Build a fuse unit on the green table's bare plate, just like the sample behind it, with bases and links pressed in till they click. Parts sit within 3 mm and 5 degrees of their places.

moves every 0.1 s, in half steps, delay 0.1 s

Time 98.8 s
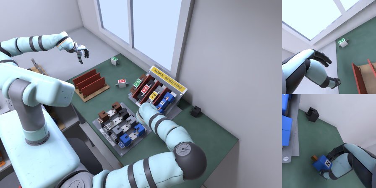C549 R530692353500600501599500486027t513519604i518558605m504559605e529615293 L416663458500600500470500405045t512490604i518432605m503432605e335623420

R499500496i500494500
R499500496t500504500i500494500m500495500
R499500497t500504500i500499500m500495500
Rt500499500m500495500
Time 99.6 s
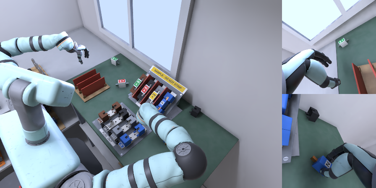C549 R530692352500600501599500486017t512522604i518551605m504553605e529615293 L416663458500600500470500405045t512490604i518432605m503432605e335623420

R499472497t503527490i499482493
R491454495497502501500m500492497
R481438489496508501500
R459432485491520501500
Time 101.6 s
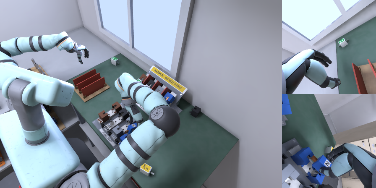C549 R490675353476595478563498422016t515523604i519551606m503552605e515610319 L416663458500600500470500405045t512490604i518432605m503432605e335623420

R499502496
R499506497t502527489m501493497
R501510498
R501514498
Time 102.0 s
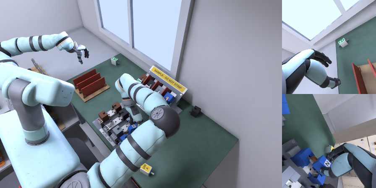C549 R490677353476595478562497422016t515523604i519551606m504552605e515611319 L416663458500600500470500405045t512490604i518432605m503432605e335623420

R499516496
R501510498501500498500
R503502499504500495500
R499502496510500489500
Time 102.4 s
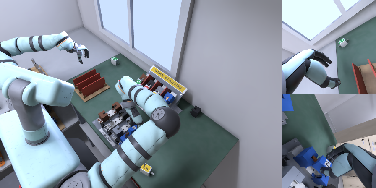C549 R491680353478595479562497421016t514523604i519551606m504552605e516613320 L416663458500600500470500405045t512490604i518432605m503432605e335623420

R494504492517500481500
R493506491521500476500
R493506491521500476500
R494506492519502477500
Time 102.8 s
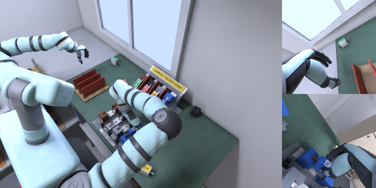C549 R490682352494600493562498421016t513523604i519551606m504552605e517614319 L416663458500600500470500405045t512490604i518432605m503432605e335623420

R496506494515500482500
R496508494508500490500
R496510494
R498510495
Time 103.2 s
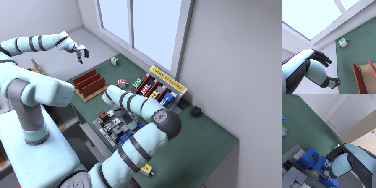C549 R489684352503600500561498421016t513523604i519551606m504552605e517615320 L416663458500600500470500405045t512490604i518432605m503432605e335623420

R499508497
hold
hold
hold
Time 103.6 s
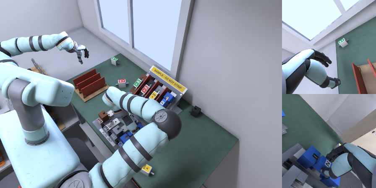C549 R489685352503600500561498421016t513523604i519551606m504553605e517616320 L416663458500600500470500405045t512490604i518432605m503432605e335623420

hold
R499506496
R499512496
R499516497
R501520498t502526490m499492497
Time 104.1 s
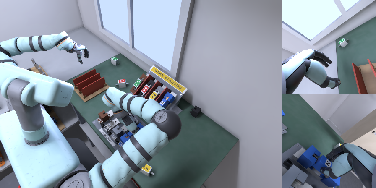C549 R489686352503600501561499421016t513524604i519551605m505553605e517617320 L416663458500600500470500405045t512490604i518432605m503432605e335623420

R501522496
hold
R499520497
R499518497 L501496498
R499510496
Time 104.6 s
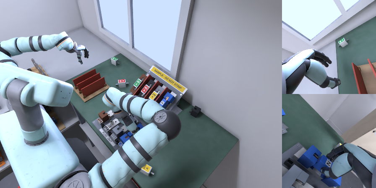C549 R489686352503600501561499421016t513524604i519551605m503553604e517617320 L416663458500600500470500405045t512490604i518432605m503432605e335623421

R499502496
R499496496
R499490496
hold
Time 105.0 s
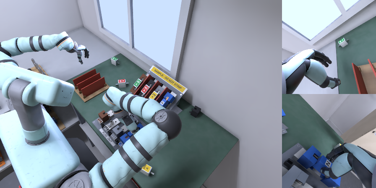C549 R489685352503600500561498421016t513523604i519551605m503553605e517616320 L416663459500600500470500405045t512490604i518432605m503432605e335623420

hold
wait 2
R496492499t501514496i499491497m500496498
R496490501t499500500i500499500m500499500
Rt500499500i500501500m500501500
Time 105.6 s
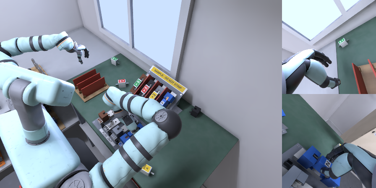C549 R489685352503600500561498421017t513523604i519552606m503554605e517616320 L416663458500600500470500405045t512490604i518432605m503432605e335623420

R496490499t500498500i500501500m500501500
R496488499t500498500i500501499m500501499
R498486499t500497500i500501499m500502499
R501478498t500495500i499507499m500506499
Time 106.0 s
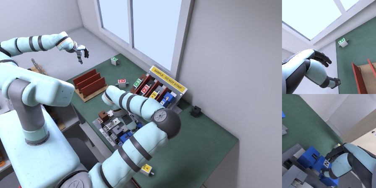C549 R488683352503600500561498421022t512521604i519556606m503557606e516614320 L416663458500600500470500405045t512490604i518432605m503432605e335623420

R501468498t500496500i499507499e498486493
R499460497t500498500i498506500
R499458496i499501500m500501500
R499462496
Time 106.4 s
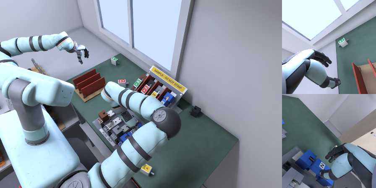C549 R488675352503600500561499421032t512517604i518563605m503562605e516609318 L416663458500600500470500405045t512490604i518432605m503432605e335623420

R499472497
R501484498
hold
hold
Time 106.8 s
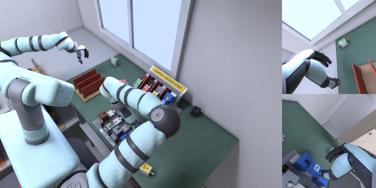C549 R488672352503600500561498421032t512517604i518561605m503562605e515607317 L416663458500600500470500405045t512490604i518432605m503432605e335623420

hold
B496503500
B487510500
B475519500
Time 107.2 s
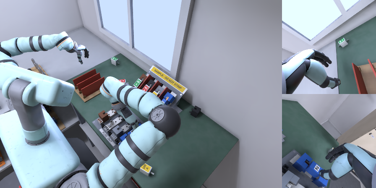C549 R488672352502600500561499421032t512517604i518561605m503562605e512607317 L415663458500600500470500405045t512490604i518432605m503432605e332623420

B465526500
R484492497 B462528500
B467525500
B477518500
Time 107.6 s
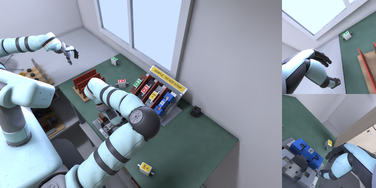C549 R467671350503600500561498421032t512517604i518561605m503562605e493607315 L395662456501600500470501405045t512490604i518432605m503432605e313623418

B490508500
R517504500501500503500
hold
hold
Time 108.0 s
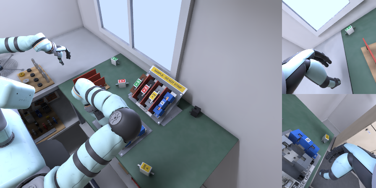C549 R464672350502600500561499421032t512517604i518561605m503562605e490607314 L392663456500600500469500405045t512490604i518432605m503432605e311623419

hold
hold
hold
hold
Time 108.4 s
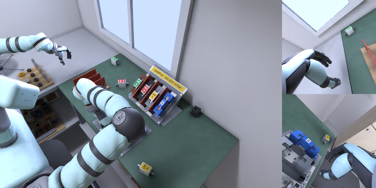C549 R463671350503600501561499421032t512517604i518561605m503562605e490607314 L390663456501600500470500405045t512490604i518432605m503432605e310623418

hold
hold
B500499500
B500490500
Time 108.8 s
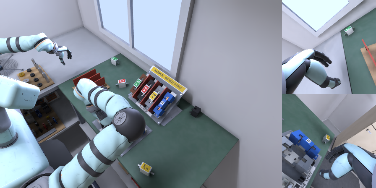C549 R464672350502600501561499421032t512517604i518561605m503562605e490607314 L391663456500600500469500405045t512490604i518432605m503432605e310623418

B501476500
B502466499
B502465499
B501475499
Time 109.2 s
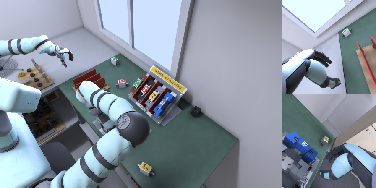C549 R471672342503600501561499421032t512517604i518561605m503562605e499607304 L399663448500600500469500405045t512490604i518432605m503432605e320623410

hold
hold
hold
hold
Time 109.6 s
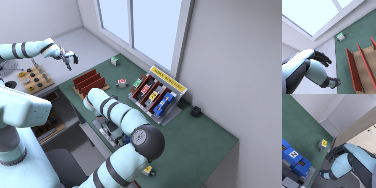C549 R474672339503600500561499421032t512517604i518561605m503562605e500607304 L402663446500600500469500405045t512490604i518432605m503432605e321624407

hold
hold
hold
hold
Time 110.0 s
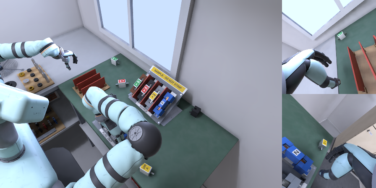C549 R475672338502600501561499421032t512517604i518561605m503562605e501607303 L403662445500600500469500405045t512490604i518432605m503432605e321623408

hold
hold
B503500500
B513500500
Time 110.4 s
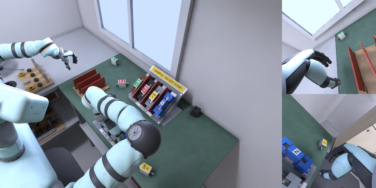C549 R474672339503600500561499421032t512517604i518561605m503562605e501607304 L402663446500600500469500405045t512490604i518432605m503432605e321623408

B527500500
B538501500
B540501501
B533501501
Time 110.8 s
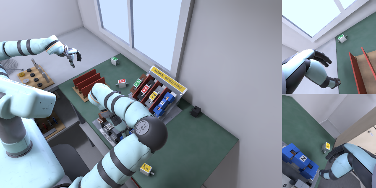C549 R483672348503600501561499421032t512517604i518561605m503562605e511607314 L411663454500600500469500405045t512490604i518432605m503432605e332623418

B518501500
hold
hold
hold
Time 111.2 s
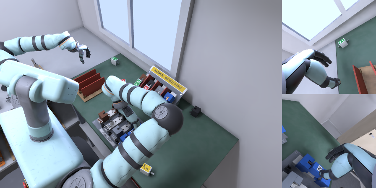C549 R488672353503600501561499421032t512517604i518561605m503562605e514606317 L416663459500600500469500405045t512490604i518432605m503432605e334624420

hold
hold
hold
hold
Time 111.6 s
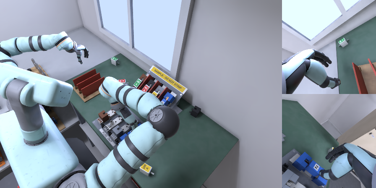C549 R488672353502600500561499421032t512517604i518561605m503562605e514607317 L416663459500600500469500405045t512490604i518432605m503432605e335623421

hold
hold
R501496498500502500500t501499500i500501500m500501500
R504484499499512502500t501494500i500506500m500506500
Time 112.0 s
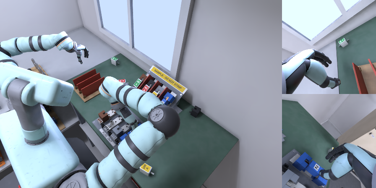C549 R488672352503600501561499421032t512517604i518561605m503562605e514607317 L416662459500600500469500405045t512490604i518432605m503432605e335623421

R509468499501526504500t500491500i500509500m500509500
R517464500504540506500
R528466499506552506500
R539474503507560509500
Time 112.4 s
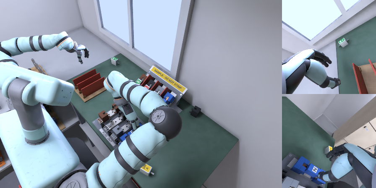C549 R491666353499600502541502409047t512509604i518570605m503570605e517606312 L416663459500600500469500405045t512490604i518432605m503432605e335623421

R549480507511564512500
R554488509512566513500
R558492510512568513500
R561496513512568515500
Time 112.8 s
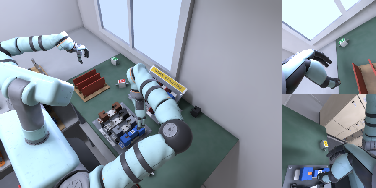C549 R501662356493599512491511401049t512508604i518570605m503571605e524613304 L416663459500600500469500405045t512490604i518432605m503432605e335623421

R564498516512566515500
R566502517512566515500e526552475
R569504520510566514500e521552482
R570506523510566514500
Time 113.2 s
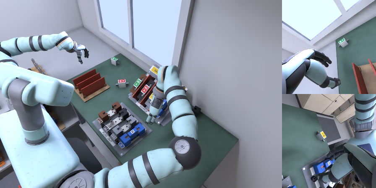C549 R516662360491597524442514420049t512508604i518570605m503571605e530623298 L416663459500600500469500405045t512490604i518432605m503432605e335623421

R570508523511566512500
R572508525511566512500
R573510528509566510500
R574512531510566508500
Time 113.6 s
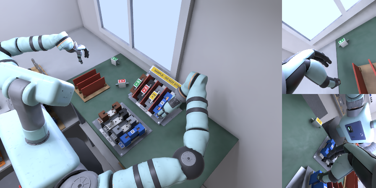C549 R532665367495594534409510459049t512508604i518570605m503571605e532632296 L416663459500600500469500405045t512490604i518432605m503432605e335623421

R573512532511566506500
R575514535511566506500
R574516537511566504500
R571520538512566502500
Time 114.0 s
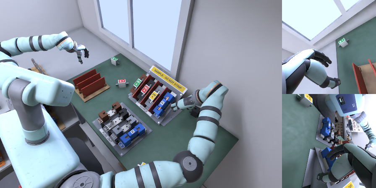C549 R550668375508592539401505509049t512508604i518570605m503571605e533639297 L416663459500600500469500405045t512490604i518432605m503432605e335623421

R569522537513564500500
R560524534511558498500
R548526528510548497500
R531528520507532498500
